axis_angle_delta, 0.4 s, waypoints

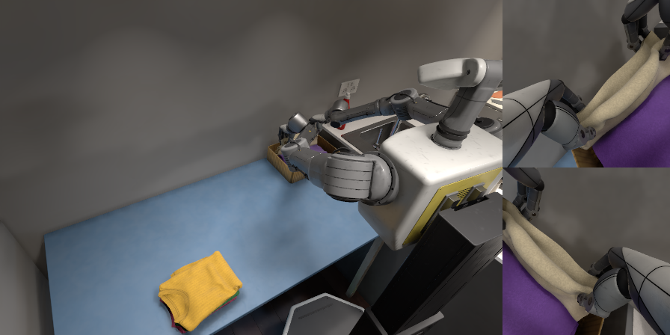R 839 -228 137, -1 0 -100, 95 32 0, 6, tips 18 44 132, 24 66 135, 7 68 135, -11 62 132. L 810 -42 138, 0 0 -100, -100 9 0, 7, tips 17 -42 133, 24 -65 135, 6 -65 135, -11 -60 131. Base. Camera -293 676 1081, 68 -32 -66, -38 -92 5

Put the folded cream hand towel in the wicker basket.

right position: -2.8 -0.3 -2.6; rotation: -0.53 -0.76 0.38 0.2; gripper: 0.0; thumb: 0.2 2.1 -1.0; index: -0.2 -1.6 -0.6; middle: 0.0 -0.9 -0.3; ring: 0.0 0.0 -0.1
left position: -2.8 -0.4 -2.5; rotation: -0.11 -0.75 -0.65 0.2; gripper: 0.0; thumb: 0.3 -2.5 -1.1; index: -0.1 1.6 -0.6; middle: 0.0 0.8 -0.4; ring: 0.0 0.0 0.0
base: 0.0 0.0 0.0
